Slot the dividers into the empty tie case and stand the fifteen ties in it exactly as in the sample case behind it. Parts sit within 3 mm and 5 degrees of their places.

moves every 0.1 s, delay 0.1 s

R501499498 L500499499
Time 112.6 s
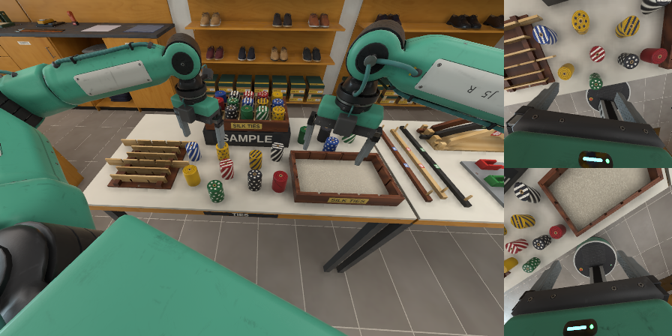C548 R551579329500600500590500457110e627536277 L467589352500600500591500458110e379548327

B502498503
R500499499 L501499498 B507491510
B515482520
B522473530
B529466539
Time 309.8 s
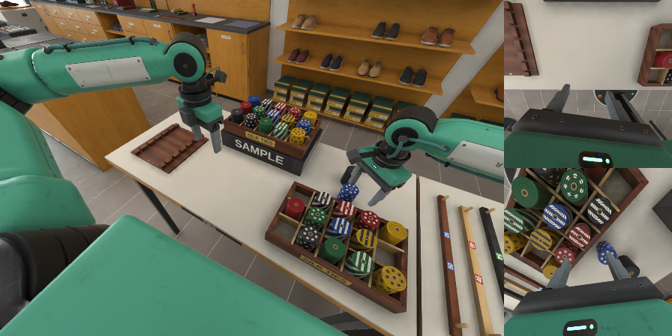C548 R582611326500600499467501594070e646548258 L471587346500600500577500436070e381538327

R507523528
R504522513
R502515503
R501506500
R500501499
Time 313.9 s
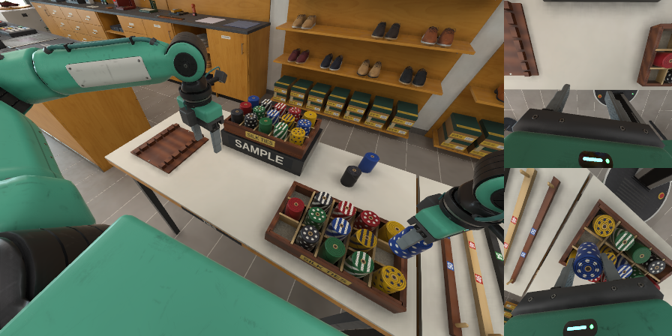C548 R594606287500600501403500474049e661550223 L471587346500600500577500436070e381539327

hold
R500509499
R500520499e500506502
R500531499e500511503
R500538499e499516505
R499535498
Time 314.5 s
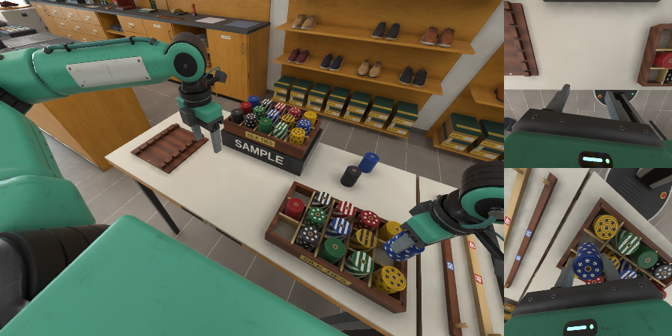C548 R594614287500600500403500474049e661553224 L471587346500600500577500436070e381539327

R499527499
R500518499
R500512499
R500505499
hold
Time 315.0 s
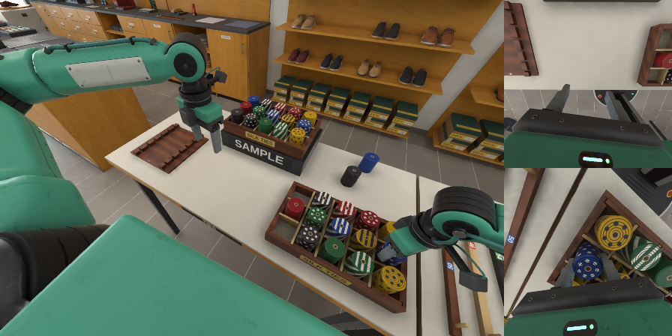C548 R594628287500600500403500474049e661559225 L471587346500600500577500436070e381539327

hold
R500500499500500500521
hold
hold
hold
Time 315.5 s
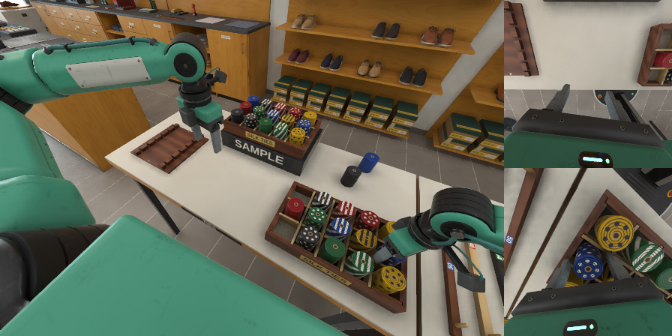C548 R594629287500600500403500474070e661560225 L471587346500600500577500436070e381539327

R499494499
R499486499
R500476501
R502467504
R505470517e497484510
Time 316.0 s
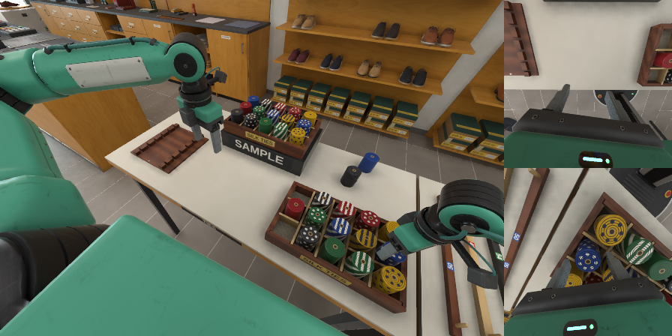C548 R594623288500600500403500474070e661557225 L471587346500600500577500436070e381539327

R511481537500499500500e494488523
R515491552500498500500e491495533
R517497557500498500500e490500535
R517499557500497500500e488500536
R517499556500497500500e487500535
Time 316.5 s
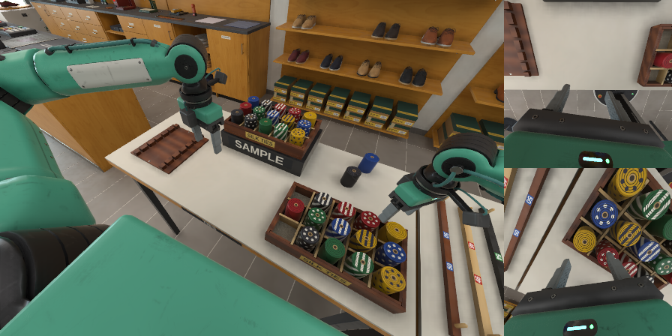C548 R600615308500600500404500472070e658553236 L471588346500600500577500436070e381539327

R517499556501497500500
R516500556
R516500557501498500500
R517500557501497499500
R517501556501497499500
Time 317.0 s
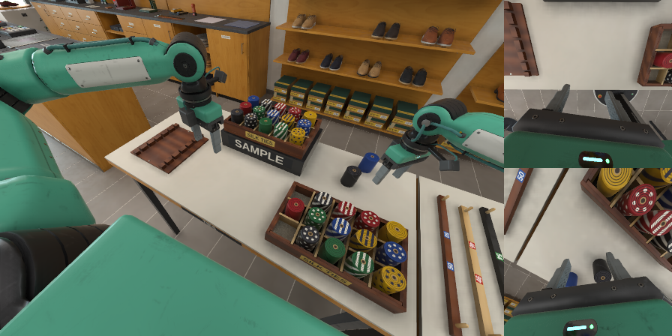C548 R609614342499600499406499467070e648553255 L471587346500600500577500436070e381538327

R517502556501497500500
R516505554
R515509549501498499500
R511512537501498499500
R507514521
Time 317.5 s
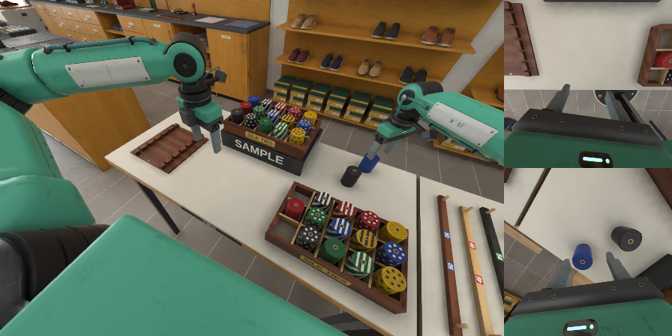C548 R617617370499600499407499463070e632557276 L471587345500600500577500436070e381538326

R504511509
hold
hold
hold
hold
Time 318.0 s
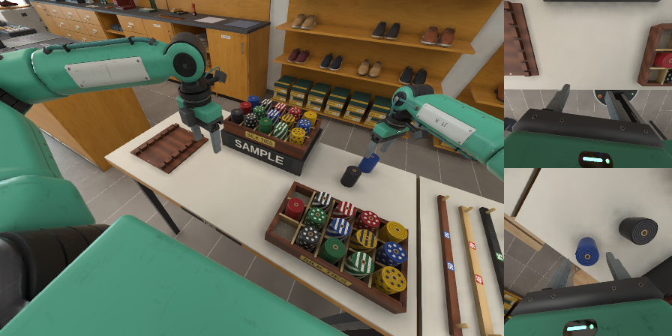C548 R618620375500600500407500462070e626559282 L471587345500600500577500436070e381538327

R501507499
R502515499
R501519499
R501518499
R500515498
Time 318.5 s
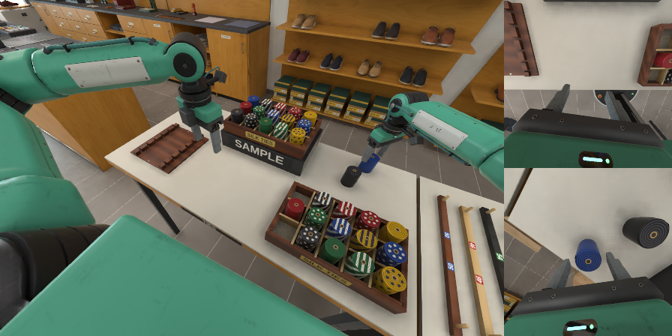C548 R619627375500600500407500462070e625562282 L471587345500600500577500436070e381539326

R500510498
R500505498
hold
hold
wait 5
R501498498500500500470
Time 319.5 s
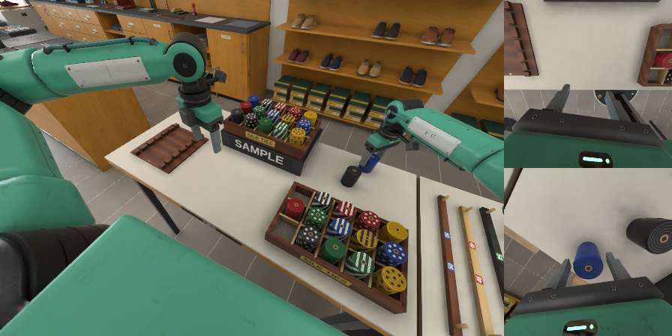C548 R619631375500600500407500462070e625565282 L471587345500600500577500436070e381539326

hold
hold
hold
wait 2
R500494499
R500485499501499500500
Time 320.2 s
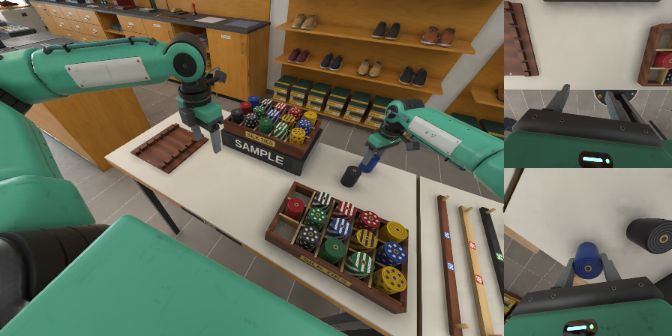C548 R619631375500600500407500462049e625565282 L471587345500600500577500436070e381539326

R498473498501492500500
R497464496500480500500
R494461494500471500500
R491462493500468500500
R486466491500466500500
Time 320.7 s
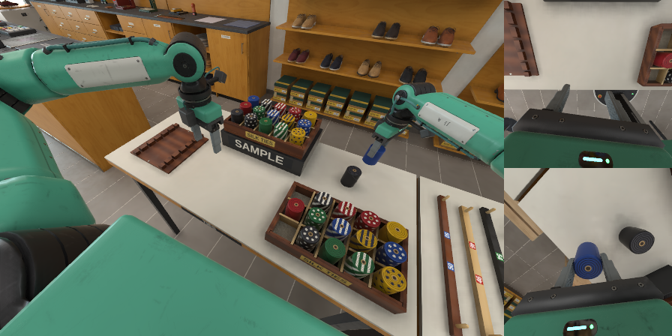C548 R617617374500600501420500440049e627558281 L471587345500600500577500436070e381539326

R481470489500466500500e502482497
R477475486500467500500
R474481483499467500500
R471487482499466501500
R469492482500466501500
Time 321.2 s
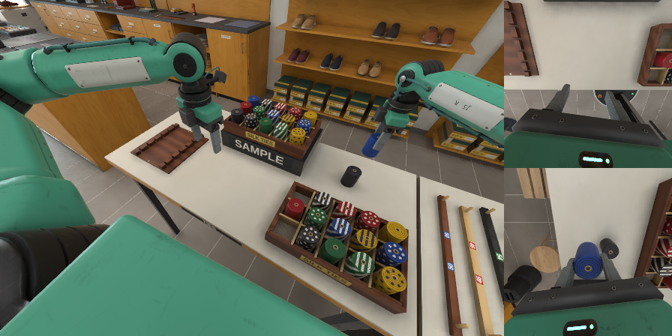C548 R606602368501600500471501404048e630549277 L471587346500600500577500436070e381539327

R468496481500466500500
R468498481500467500500
R468499481500467501500
R468499481499466501500
R468499481499466500500
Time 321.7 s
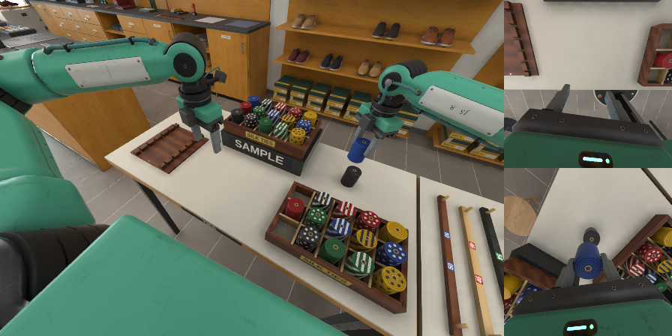C548 R589600358500600501534500406048e632549275 L471587346500600500577500436070e381539327

R467499481500466500500
R467499481500467500500
R468499481500467500500
R468499481500467500500
R468499481500466501500
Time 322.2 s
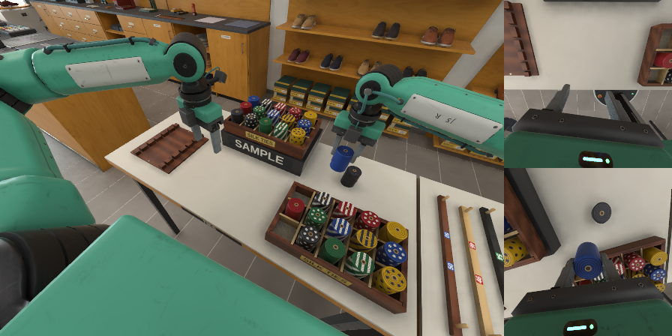C548 R572600349501600500583499444048e630549277 L471587346500600500577500436070e381539327

R468500481500466501500
R468501481500466500500e490501509
R468503481500467500500e488499510
R468506481500468500500
R473509484500475500500
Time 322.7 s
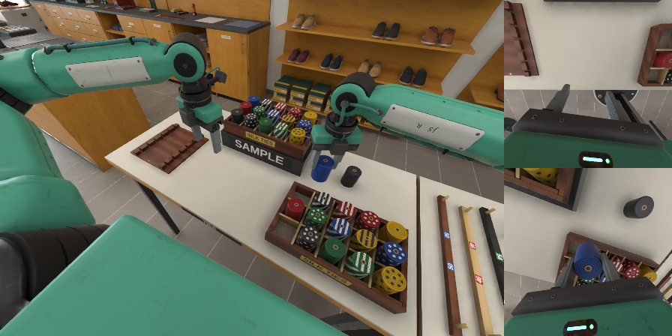C548 R556601340501600500600499499048e626549281 L471587346500600500577500436070e381539327

R482511489500487500500
R491510494500496500500
R498505497500499501500
R500500498
hold
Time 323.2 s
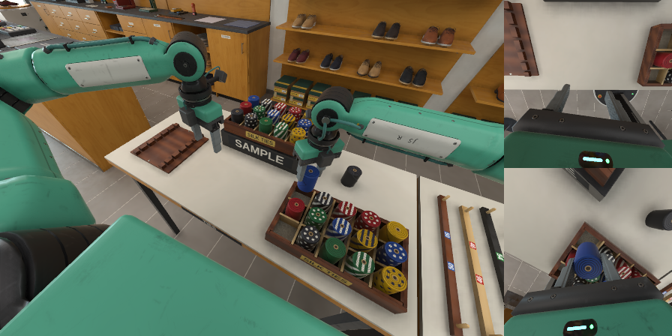C548 R545606334501600500596499529048e623552284 L472587346500600500577500436070e381538327

hold
R500509499
R501519500
R501531500
R501536499
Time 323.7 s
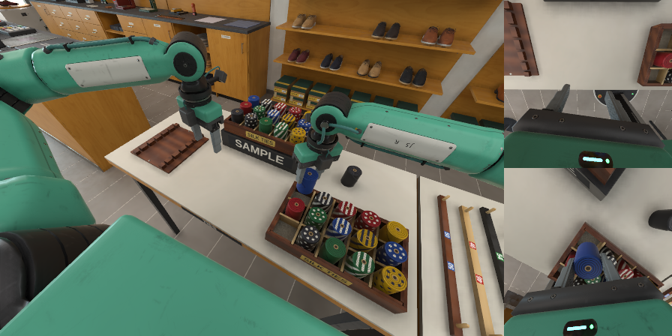C548 R545610334500600500596500529048e623554284 L472587346500600500577500436070e381538327

R500534498
R500526499
R500518499
R500511499
R500505499
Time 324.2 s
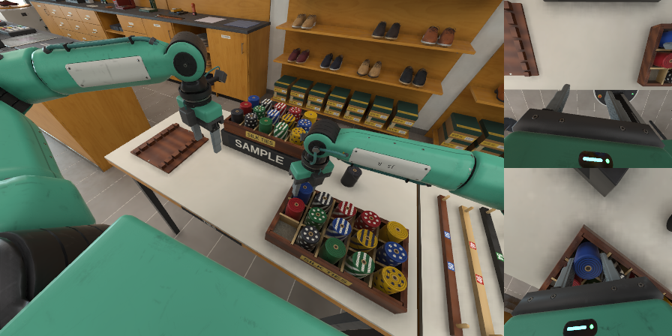C548 R545626335500600500596500529048e623563284 L471587346500600500577500436070e381538327

hold
hold
R501500498500500500521
hold
hold
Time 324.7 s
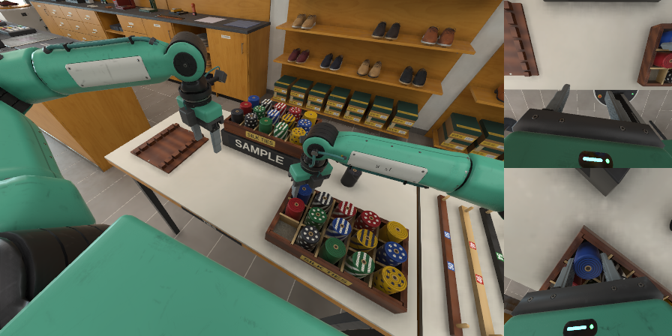C548 R545628335501600500596499529058e623564284 L471587346500600500577500436070e381538327

hold
R500493499
R500483499
R501470499
R502459500
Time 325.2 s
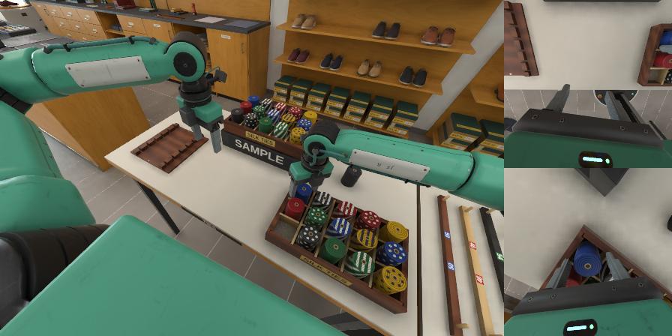C548 R545625334501600500596499529069e623562284 L471587346500600500577500436070e381538327

R516462505500503500500
R538476515500509500500
R556490523500514500500
R561497525500517500500
R561499525500518500500
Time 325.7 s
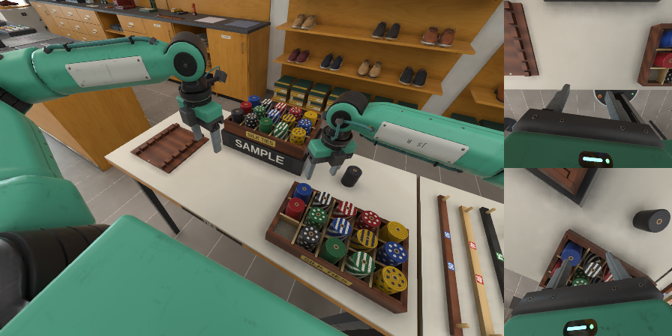C548 R559610341500600500599499517069e629555279 L472587346500600500577500436070e381538327

R560500525500518500500
R557506524500517500500
R551515521500515500500e505507495
R537522515501512500500e502508497
R519522507
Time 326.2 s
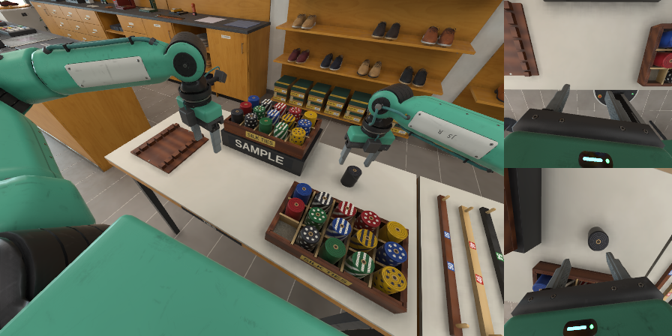C548 R590614355500600499599500485069e635557273 L471587346500600500577500436070e381539327

R506517501500502499500
R501506500
hold
hold
R500507498501500500500
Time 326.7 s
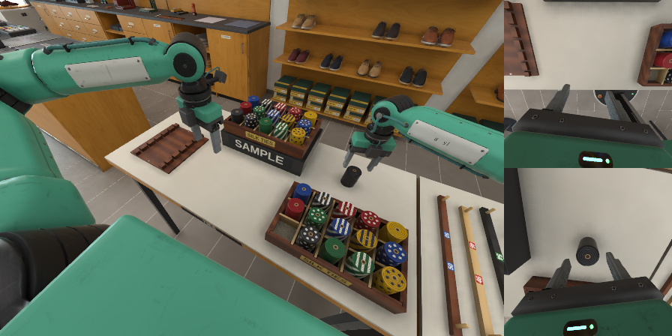C548 R595620357500600500598500479069e635560273 L471587346500600500577500436070e381539327

R500514499
R500518499
R500518499
R500516498
R500510498
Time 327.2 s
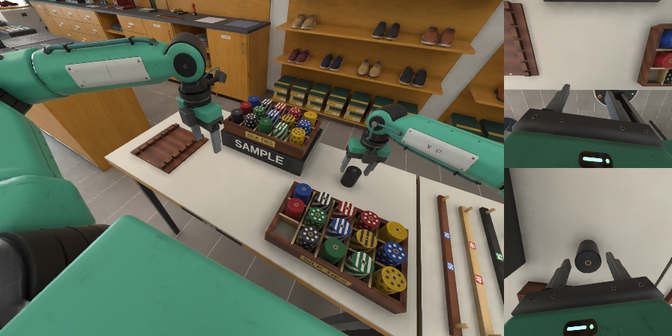C548 R595628357500600500598500479069e635563273 L471587346500600500577500436070e381539327

R500505499
R500501499
hold
hold
R500499499500500500471
hold
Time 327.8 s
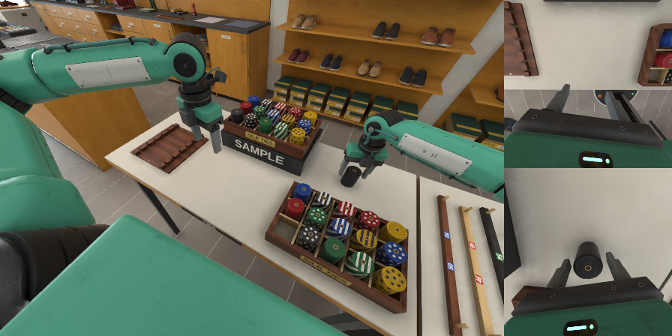C548 R595631357500600500598500479069e635565273 L471587346500600500577500436070e381539327

hold
hold
hold
hold
R500493498
R500483498
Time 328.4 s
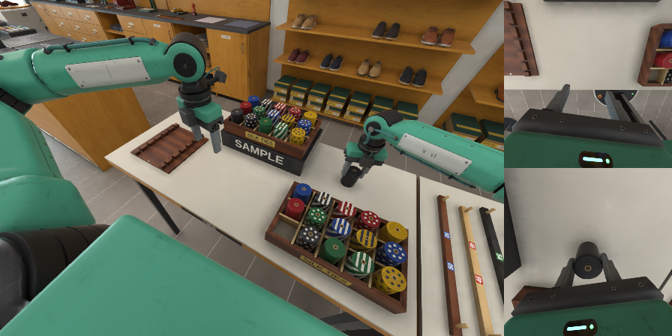C548 R595631357500600500598500480049e634565274 L471587346500600500577500436070e381539327

R498467497501505500500
R494450493500513500500
R486443487500519500500
R474447479500522500500
R463461470500522500500
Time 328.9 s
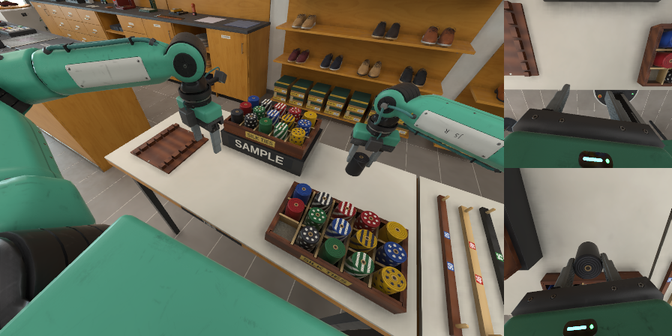C548 R591612354500600501593500463049e636556272 L471587345500600500577500436070e381539326

R455476464499522501500
R451489461499523501500
R449496460500523500500e494494506
R447499459500523500500e491494509
R447500458499523501500e489494511
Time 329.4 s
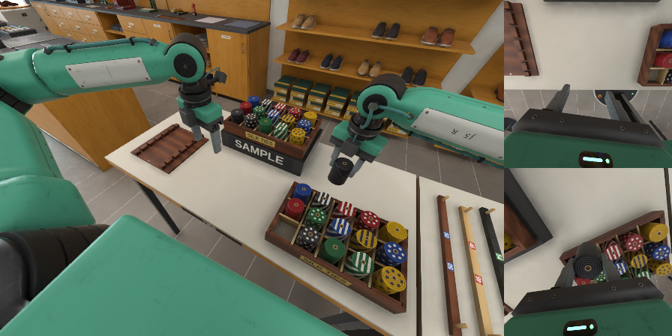C548 R565600334501600501567500426049e635549272 L471587346500600500577500436070e381539327

R447501458499523501500e484494515
R448501459500522501500e479494518
R449503460500521501500
R453506463500520501500
R463510470499516501500
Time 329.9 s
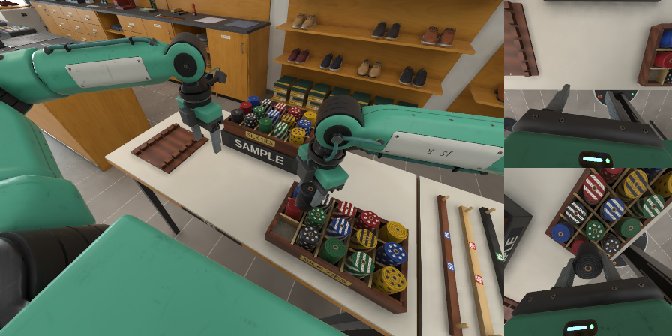C548 R538601313501600501531501405049e626545280 L471587346500600500577500436070e381539327

R477513481499509500500
R490511491
R497505496
hold
hold
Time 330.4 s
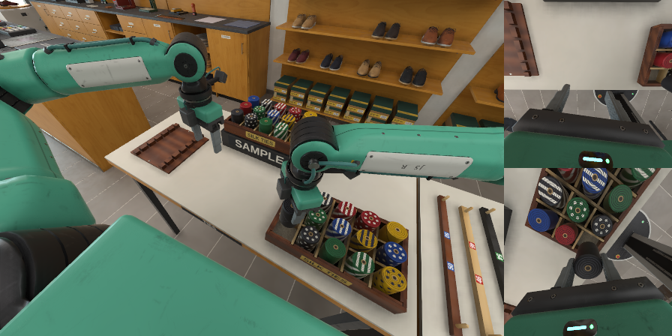C548 R529606306501600500520500402049e619546286 L472587346500600500577500436070e381538327

hold
R500509499
R500520499500500501500
R500531499
R500537499501500501500
R499534498
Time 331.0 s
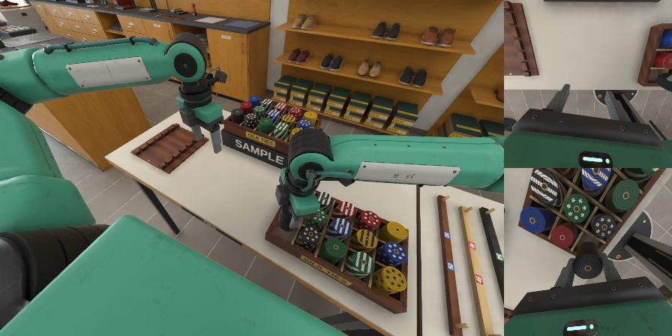C548 R529614306500600500520500402049e619551287 L472587346500600500577500436070e381538327

R500526498
R500517498
R501511499
R500506499
hold
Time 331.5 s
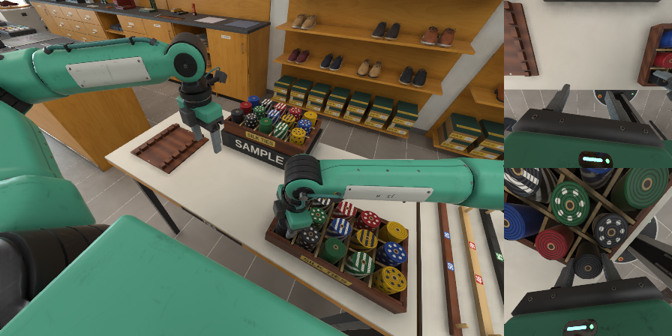C548 R529627306499600501520501402049e618559287 L472587346500600500577500436070e381538327

hold
hold
R501499499500500500521
hold
hold
hold
